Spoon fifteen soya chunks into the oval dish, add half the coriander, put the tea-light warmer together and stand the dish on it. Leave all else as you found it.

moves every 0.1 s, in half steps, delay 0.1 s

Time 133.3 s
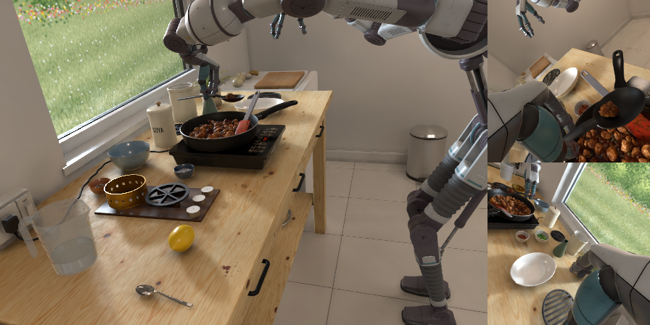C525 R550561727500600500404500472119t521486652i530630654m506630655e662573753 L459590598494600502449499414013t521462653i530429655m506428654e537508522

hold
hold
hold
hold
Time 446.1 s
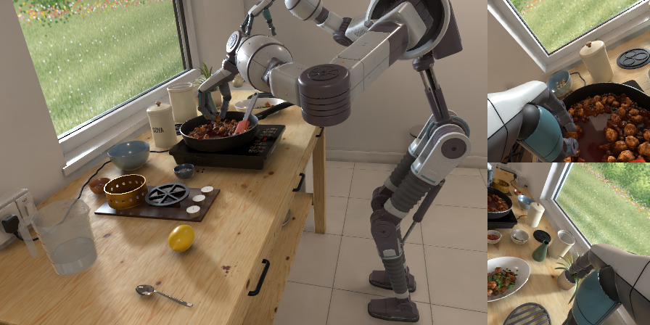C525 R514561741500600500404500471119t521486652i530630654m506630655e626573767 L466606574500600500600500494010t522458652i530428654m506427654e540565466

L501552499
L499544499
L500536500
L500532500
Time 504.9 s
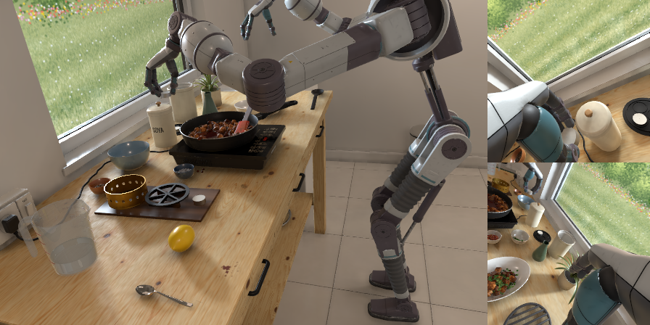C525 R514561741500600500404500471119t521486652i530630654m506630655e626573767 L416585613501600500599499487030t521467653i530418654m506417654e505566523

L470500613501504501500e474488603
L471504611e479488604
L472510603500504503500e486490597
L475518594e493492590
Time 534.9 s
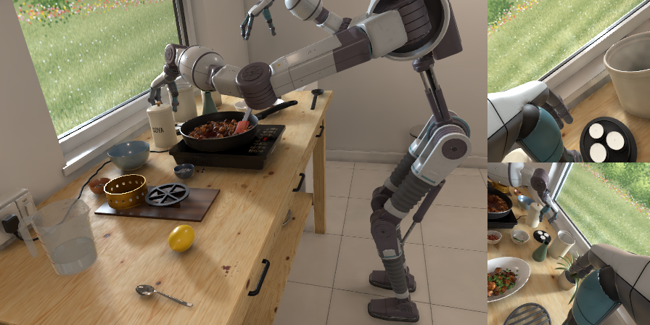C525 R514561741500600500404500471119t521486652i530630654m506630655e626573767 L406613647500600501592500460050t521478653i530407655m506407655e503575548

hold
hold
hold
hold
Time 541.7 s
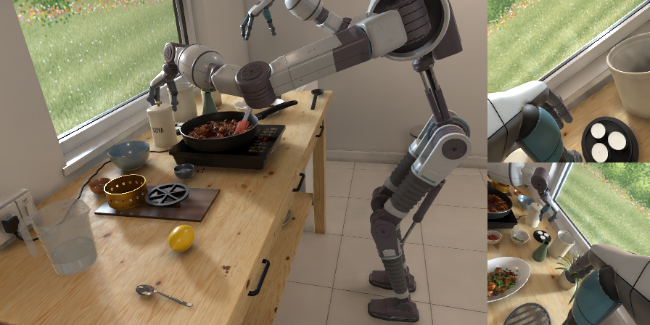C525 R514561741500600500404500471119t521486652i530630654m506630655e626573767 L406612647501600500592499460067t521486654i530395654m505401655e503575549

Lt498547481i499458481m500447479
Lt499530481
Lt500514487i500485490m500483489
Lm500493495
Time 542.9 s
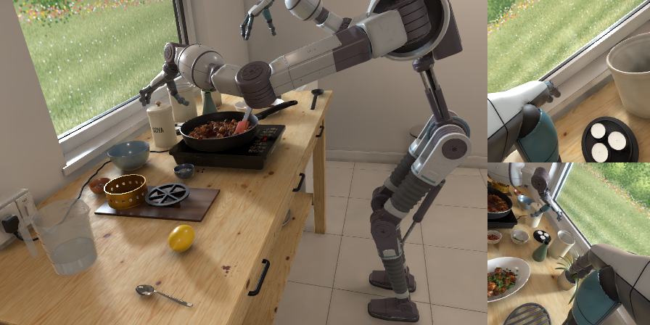C525 R514561741500600500404500471119t521486652i530630654m506630655e626573767 L406612647501600500592499460119t521544630i530340631m505339632e503575549

hold
L500476497t501497502i500503503m501503503
L500448494t501494505i500507506m501507506
L499418490501498501500t500491509i500510509m500510509
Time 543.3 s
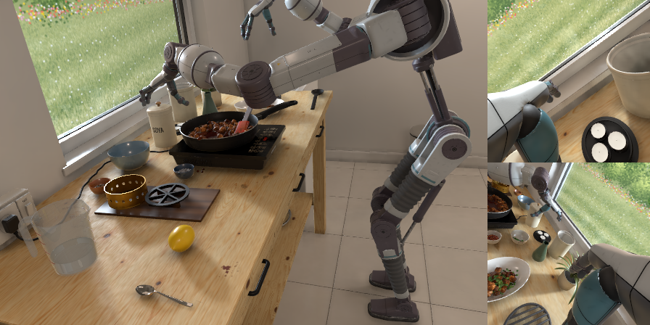C525 R514561741500600500404500471119t521486652i530630654m506630655e626573767 L406609647501600500592499460119t521543631i530342632m506341633e502573548

L500410483500496500500t500489509i500511509m500511509e490454490
L498412469500494500500t500489509i500511509m500511509e490454481
L496428453500492500500t500490506i500505504m500505504e493464470
L495458432499490499500i500504504m500505504
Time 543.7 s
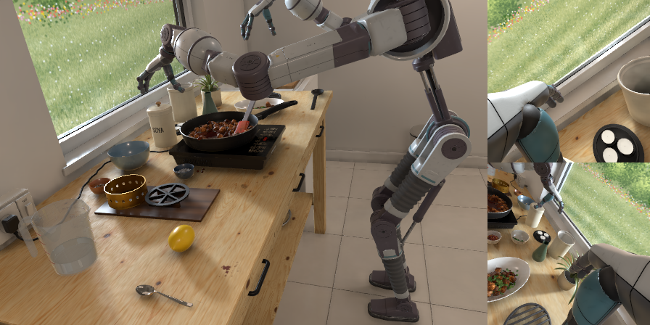C525 R514560741500600500404500471119t521486652i530630654m506630655e627573767 L406591642500600500593500463119t521530642i530355644m506354645e501565544

L491472414499486499500t500498502i500501500m500501500
L492486399500484500500t500507496i500503501m500502501
L493496392500484500500t500509495i500503502m500501501
L495502388499482499500t500503497m500502502e517502422
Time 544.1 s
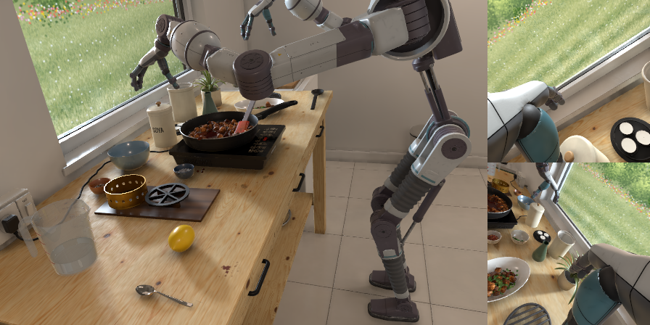C525 R514561741500600500404500471119t521486652i530630654m506630655e626573767 L404587623500600500596500473119t521529643i530358645m506357646e503565530

L493500390499482499500t500497502e518498424
L493500390500482500500e519498428
L493500390501482499500t500495503e524500432
L492498388499482499500i500502500m500501500e524496435
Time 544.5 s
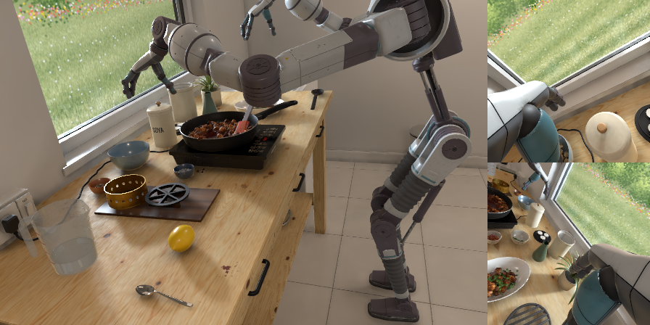C525 R514561741500600500404500471119t521486652i530630654m506630655e626573767 L403587600500600500599500486119t521528644i530359647m506358648e507565515

L493502390499482499500t500494502i500504502m500503501e524496438
L493502390499482499500t500498501i500499500m500500501
L492498391500482500500t500498500i501500500m500501500
L493504392500482500500t500501500i500498499m500499500
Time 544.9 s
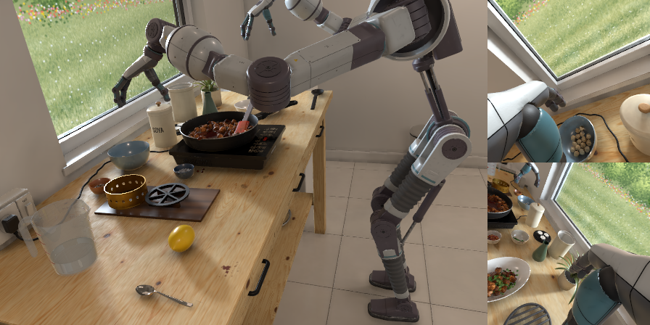C525 R514560741500600500404500471119t521486652i530630654m506630655e626573767 L401586577500600500600500499119t521524646i530361648m506359649e513564502

L493512392500482500500
L493518395500484500500m500499500e528496448
L494524397499484499500
L494534399499484499500
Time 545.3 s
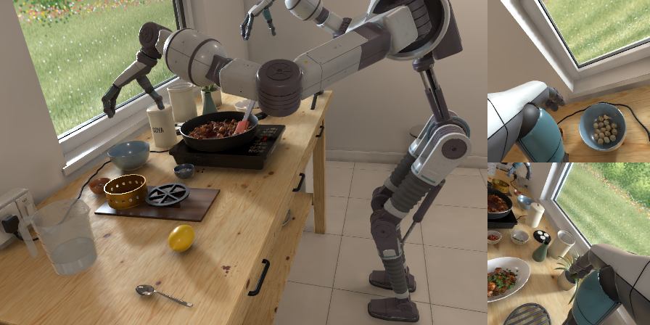C525 R514561741500600500404500471119t521486652i530630654m506630655e626573767 L400589555500600501599500511119t521525646i530360647m506359648e518564491

L494538402500484500500
L493548404499484501500
L493554407499484501500
L494560408500486500500e527506468
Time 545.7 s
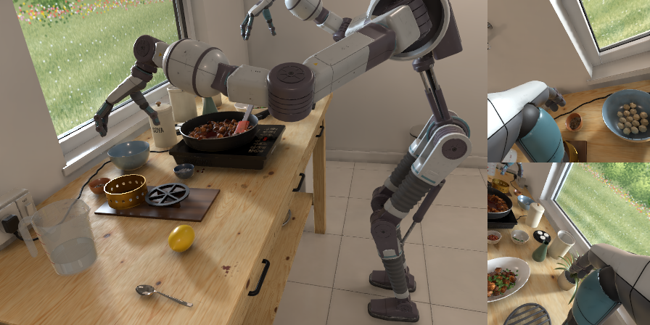C525 R514561741500600500404500471119t521486652i530630654m506630655e626573767 L399598534500600500597500523119t521525646i530360647m506359648e524567484

L494562411500486500500e526504469
L496560415500486500500
L497558422499486501500
L497544436499490501500
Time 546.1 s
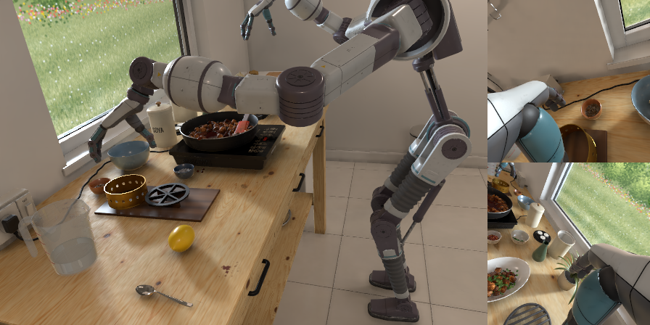C525 R514561741500600500404500471119t521486652i530630654m506630655e626573767 L398611516501600501594499533119t521525646i530360647m506359648e529568478

L498532455500492500500
L500518477
hold
L500500500499500501500
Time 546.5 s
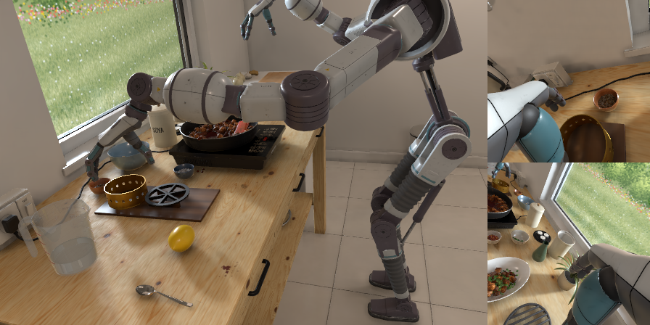C525 R514560741500600500404500471119t521486652i530630654m506630655e626573767 L397617508501600501593499537119t521525646i530360647m506359648e531569477

hold
hold
hold
hold
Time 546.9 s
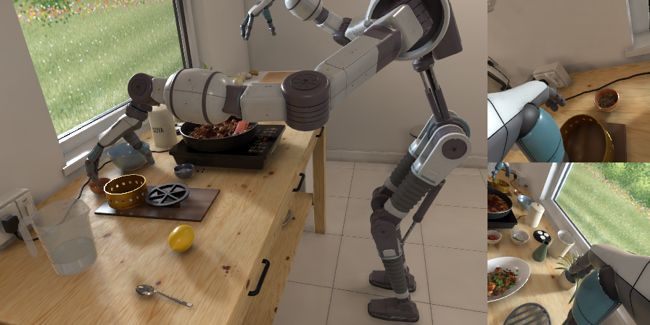C525 R514561741500600500404500471119t521486652i530630654m506630655e626573767 L397617508500600500593500537119t521525646i530360647m506359648e531569477

hold
hold
hold
hold
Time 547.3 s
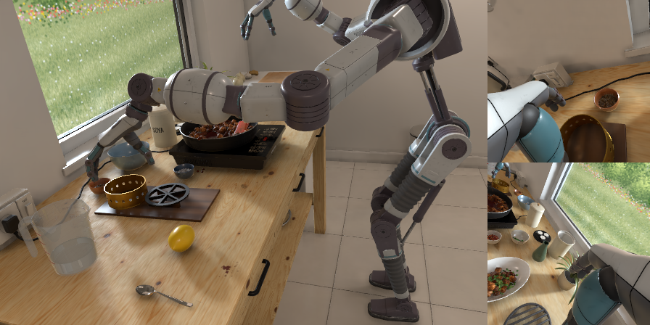C525 R514561741500600500404500471119t521486652i530630654m506630655e626573767 L397617508500600500593500537119t521525646i530360647m506359648e531569477

hold
hold
hold
hold
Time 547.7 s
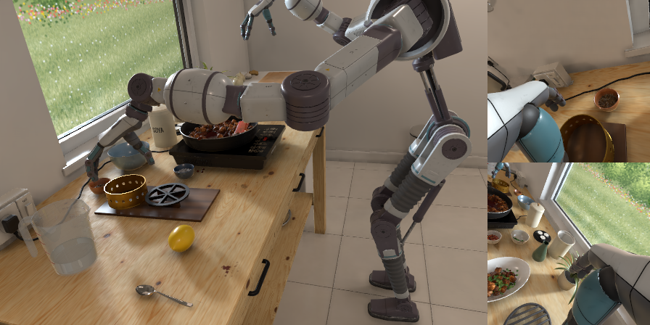C525 R514561741500600500404500471119t521486652i530630654m506630655e626573767 L397617508500600500593500537119t521525646i530360647m506359648e531569477

hold
hold
hold
hold
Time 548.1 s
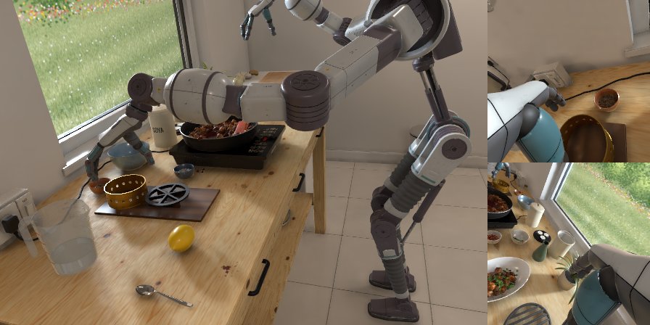C525 R514561741500600500404500471119t521486652i530630654m506630655e626573767 L397617508500600500593500537119t521525646i530360647m506359648e531569477

hold
hold
hold
hold
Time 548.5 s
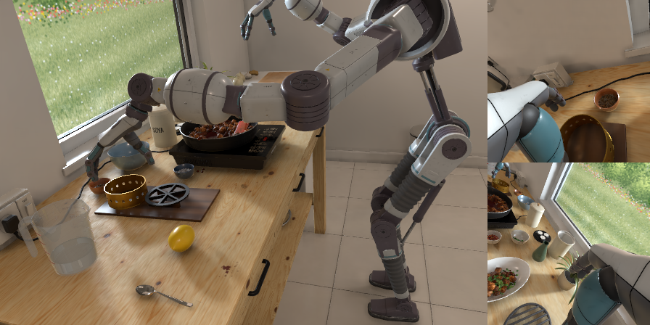C525 R514561741500600500404500471119t521486652i530630654m506630655e626573767 L397617508500600500593500537119t521525646i530360647m506359648e531569477

hold
hold
hold
hold
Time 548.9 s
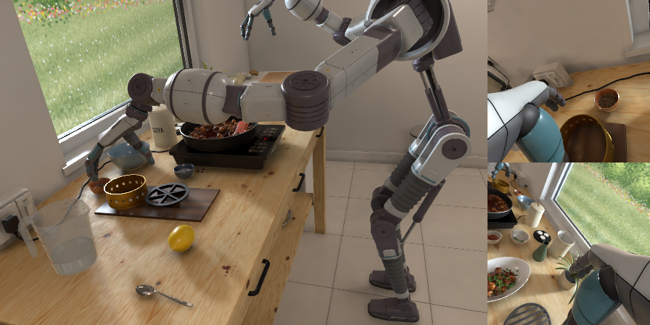C525 R514561741500600500404500471119t521486652i530630654m506630655e626573767 L397617508500600500593500537119t521525646i530360647m506359648e531569477

hold
hold
hold
hold
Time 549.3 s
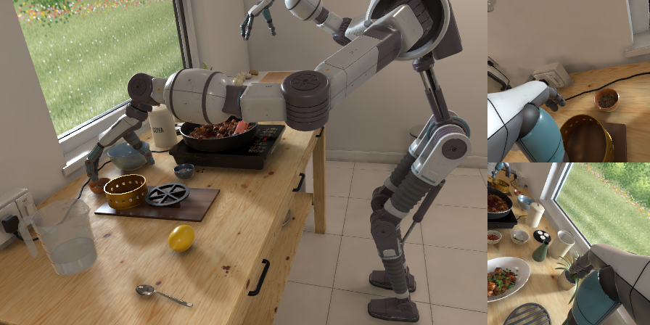C525 R514561741500600500404500471119t521486652i530630654m506630655e626573767 L397617508500600500593500537119t521525646i530360647m506359648e531569477

hold
hold
hold
hold
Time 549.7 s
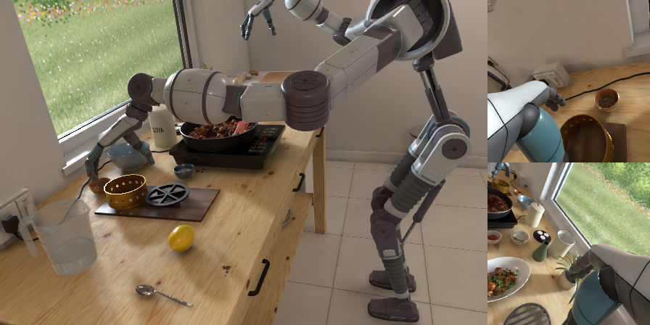C525 R514561741500600500404500471119t521486652i530630654m506630655e626573767 L397617508500600500593500537119t521525646i530360647m506359648e531569477

hold
hold
hold
hold
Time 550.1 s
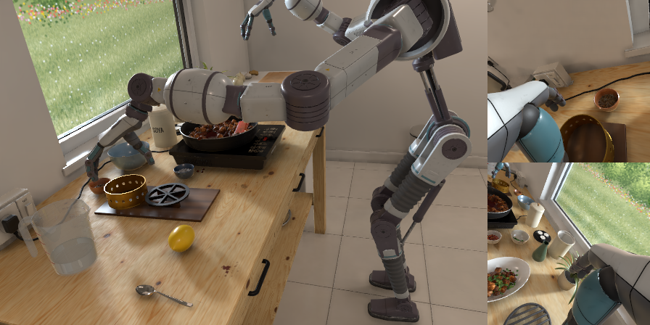C525 R514561741500600500404500471119t521486652i530630654m506630655e626573767 L397617508500600500593500537119t521525646i530360647m506359648e531569477

hold
hold
hold
hold
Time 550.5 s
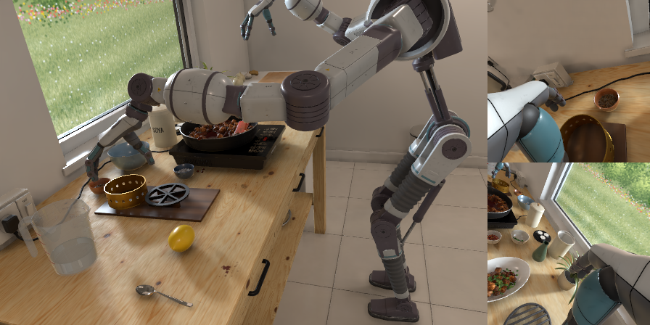C525 R514561741500600500404500471119t521486652i530630654m506630655e626573767 L397617508500600500593500537119t521525646i530360647m506359648e531569477

hold
hold
hold
hold
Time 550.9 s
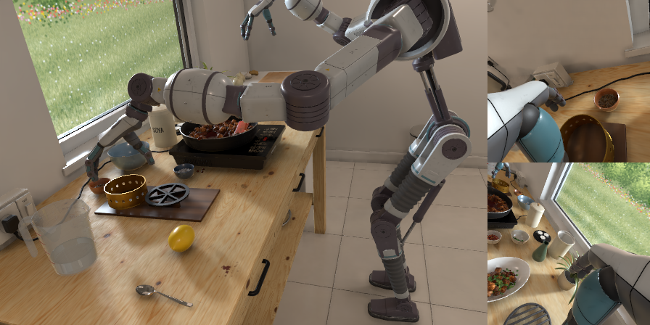C525 R514561741500600500404500471119t521486652i530630654m506630655e626573767 L397617508500600500593500537119t521525646i530360647m506359648e531569477

hold
hold
hold
hold
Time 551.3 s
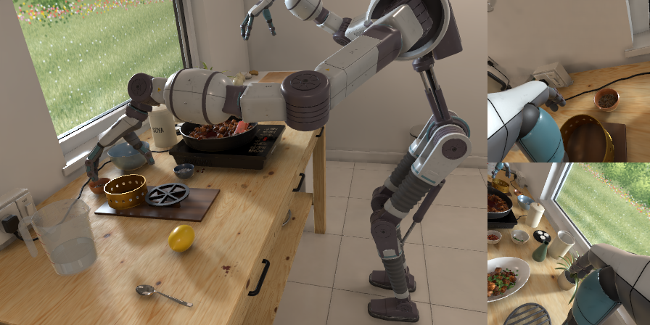C525 R514561741500600500404500471119t521486652i530630654m506630655e626573767 L397617508500600500593500537119t521525646i530360647m506359648e531569477

hold
hold
hold
hold
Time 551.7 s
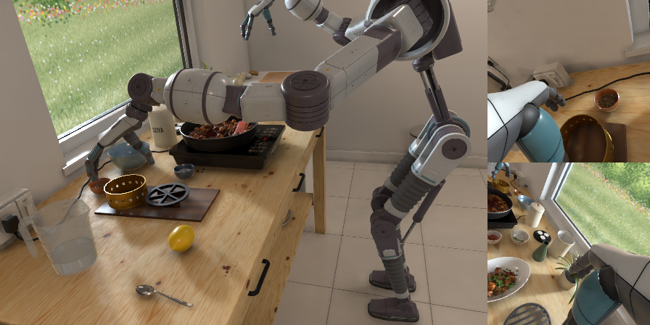C525 R514561741500600500404500471119t521486652i530630654m506630655e626573767 L397617508500600500593500537119t521525646i530360647m506359648e531569477

hold
hold
hold
L499524501
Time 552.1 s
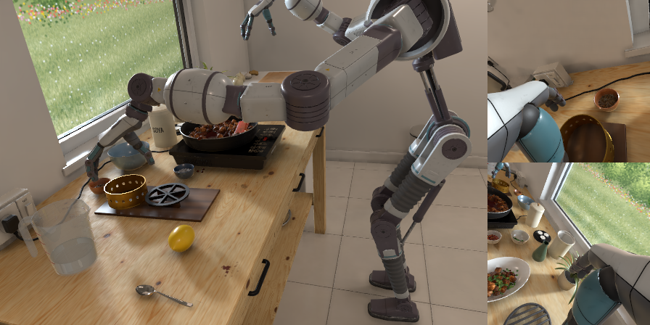C525 R514561741500600500404500471119t521486652i530630654m506630655e626573767 L397617508500600500593500537119t521525646i530360647m506359648e531569477

L497546500
L497558500
L497550500
L500542503
